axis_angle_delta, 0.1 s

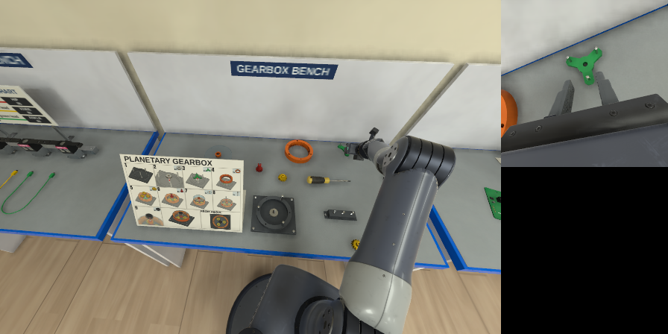R 798 74 59, 63 23 -74, 34 -94 0, 38. Base. Camera 7 190 752, 53 30 -80, 49 -87 0

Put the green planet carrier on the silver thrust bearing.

position: 0.2 0.1 -0.4; rotation: -0.21 -0.92 0.32 0.1
base: 0.0 0.0 0.0
